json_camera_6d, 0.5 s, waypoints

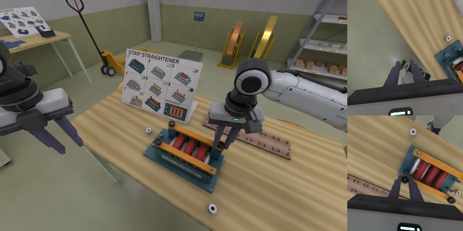R 165 99 463, 1 70 72, -98 -14 15, 25. L -302 87 389, 0 70 71, 85 -38 37, 35. Base. Camera 516, 0 -70 -72
{"right": {"position": [0.165, 0.099, 0.463], "rotation": [-0.209, 0.702, -0.680, -0.978, -0.143, 0.153], "gripper": 0.025}, "left": {"position": [-0.302, 0.087, 0.389], "rotation": [-0.526, -0.608, 0.595, 0.850, -0.375, 0.369], "gripper": 0.035}, "base": [0.000, 0.000, 0.000]}

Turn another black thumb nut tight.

{"right": {"position": [0.164, 0.098, 0.462], "rotation": [-0.220, 0.700, -0.679, -0.976, -0.152, 0.159], "gripper": 0.036}, "left": {"position": [-0.302, 0.087, 0.389], "rotation": [-0.526, -0.608, 0.595, 0.850, -0.376, 0.368], "gripper": 0.035}, "base": [0.000, 0.000, 0.000]}
